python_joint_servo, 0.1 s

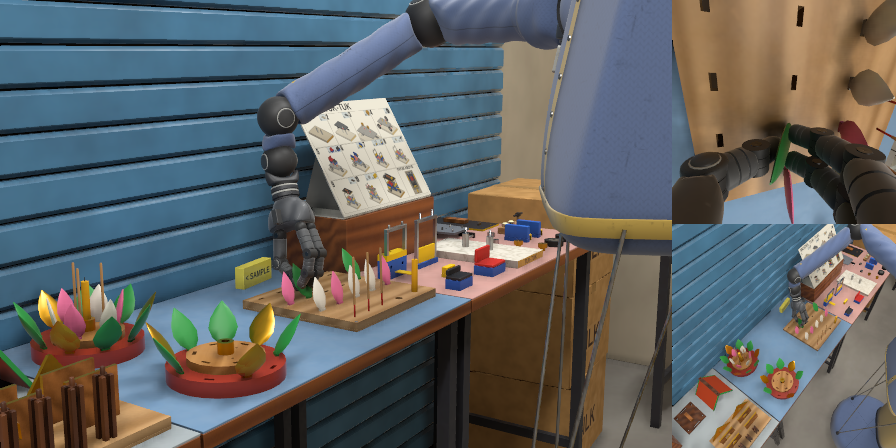R joints 96 59 -124 98 -61 21 -25, 641 -423 37, -23 30 -92, -85 41 35, 2, tips 0 -12 176, 15 13 178, -15 11 178. Torso joints 809. Base. Camera 274 1370 503, 16 -97 -19, -99 -16 -1
arm.servo_j([1.671, 1.033, -2.160, 1.712, -1.065, 0.370, -0.432])
arm.gripper.move(0.002)
arm.move_thumb(0.000, -0.012, 0.176)
arm.move_index(0.015, 0.013, 0.178)
arm.move_middle(-0.015, 0.011, 0.178)
torso.move(0.809)
base.move(0.000, 0.000, 0.000)

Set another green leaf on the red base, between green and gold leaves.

arm.servo_j([1.671, 1.034, -2.160, 1.712, -1.064, 0.368, -0.433])
arm.gripper.move(0.000)
arm.move_thumb(0.000, 0.001, 0.170)
arm.move_index(0.015, 0.000, 0.173)
arm.move_middle(-0.015, 0.001, 0.173)
